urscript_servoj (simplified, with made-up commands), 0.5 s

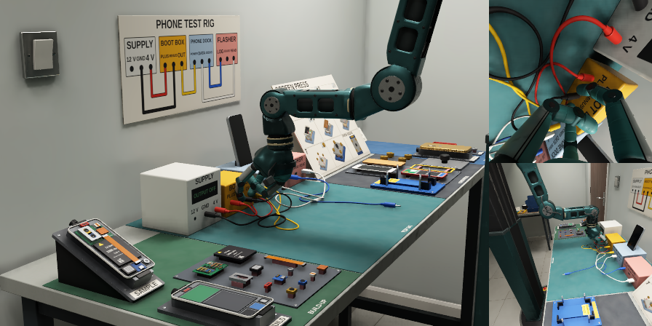R joints -11 5 82 1 -92 11, 478 62 40, 58 0 -81, 81 0 58, 34, tips 0 29 107, 18 10 152, -23 13 153. Torso joints 819. Base. Camera -381 1265 454, 57 -79 -22, -81 -59 -1
servoj([-0.1922, 0.0932, 1.4375, 0.0151, -1.6049, 0.1980])
rq_move(196)
set_thumb([0.000, 0.029, 0.107])
set_index([0.018, 0.010, 0.152])
set_middle([-0.023, 0.013, 0.153])
set_torso([0.819])
set_base([0.000, 0.000, 0.0000])

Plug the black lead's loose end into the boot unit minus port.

servoj([-0.1645, 0.0439, 1.4857, 0.0066, -1.6051, 0.0850])
set_index([0.017, 0.010, 0.152])
set_base([0.000, 0.000, 0.0001])
